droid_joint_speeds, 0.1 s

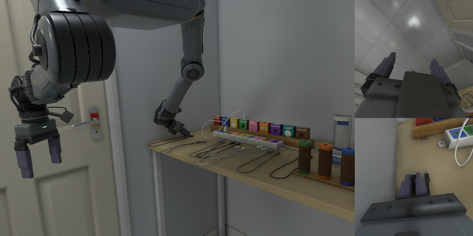R joints 21 31 -47 40 15 -71 -66, 410 -603 20, -9 -81 -57, -99 10 0, 15. L joints -48 5 -6 134 15 -85 23, 160 241 143, 0 0 -100, 50 -87 0, 94. Torso joints 669. Base. Camera -570 451 375, 69 -70 -18, -72 -70 -6

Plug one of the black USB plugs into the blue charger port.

[-0.25, 0.36, -0.01, 1.04, 0.17, -0.66, -0.13, 1.00, 0.00, 0.00, -0.01, 0.00, 0.00, 0.00, 0.01, 0.00, 0.000, 0.000, 0.000, 0.00]
